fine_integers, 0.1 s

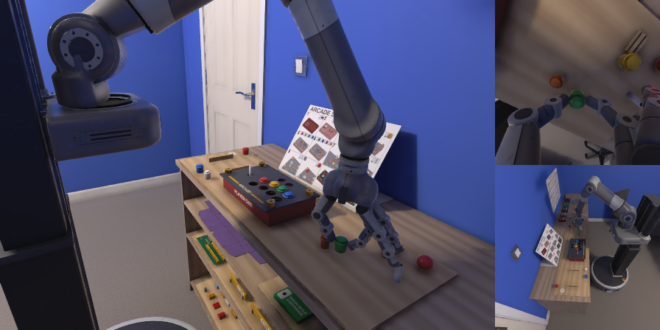R 492 -312 69, 0 0 -100, 44 -90 0, 28, tips 0 -27 175, 30 114 166, 0 24 177, -30 113 166. Base. Camera -5 -688 477, 49 79 -36, 85 -53 1
49249,-31212,6858,-30549,-7154,5,2795,0,-2709,17521,3034,11385,16565,0,2416,17737,-3034,11340,16577,0,0,0

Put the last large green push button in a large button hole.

49107,-28265,10346,-30726,-6352,4,1295,0,-1870,17259,3034,10585,17065,0,1055,17263,-3034,10540,17077,7,-1,0
